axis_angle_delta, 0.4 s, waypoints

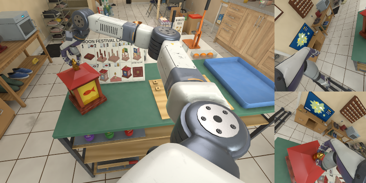R 679 -349 269, -1 -1 -100, 90 44 -1, 19, tips 15 31 123, 23 65 124, 6 65 124, -10 40 63, -21 39 57. L 594 51 274, 0 0 -100, -100 0 0, 96, tips 15 12 123, 21 -106 124, 4 -106 125, -13 -107 122, -28 -104 102. Base. Head -54 44. Camera 97 -68 622, 42 -58 -70, -81 -58 0

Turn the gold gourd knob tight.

right position: 0.1 0.1 0.1; rotation: -0.01 0.00 -1.00 43.3; gripper: 0.4; thumb: 0.1 1.0 -0.3; index: 0.0 -0.7 -0.1; middle: 0.0 -0.6 -0.2; ring: 0.0 0.0 -0.5; little: 0.0 0.0 -0.4
left position: 0.0 0.1 0.0
base: 0.0 0.0 0.0
